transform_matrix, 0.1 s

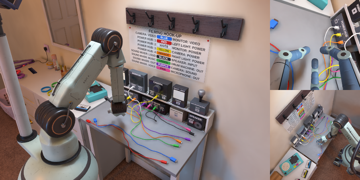R 436 117 100, 50 60 -63, 83 -54 15, 28, tips 0 -22 147, 19 11 146, -19 11 146. Base. Camera -289 -666 863, 65 56 -51, 64 -77 -4
matrix: 0.251 0.830 0.498 0.436 0.594 -0.538 0.598 0.117 0.764 0.145 -0.628 0.100; gripper: 0.028; thumb: 0.000 -0.022 0.147; index: 0.019 0.011 0.146; middle: -0.019 0.011 0.146
base: 0.000 0.000 0.000

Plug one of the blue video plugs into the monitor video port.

matrix: 0.139 0.886 0.443 0.405 0.673 -0.413 0.614 0.149 0.727 0.212 -0.653 0.087; index: 0.020 0.011 0.147; middle: -0.019 0.012 0.146
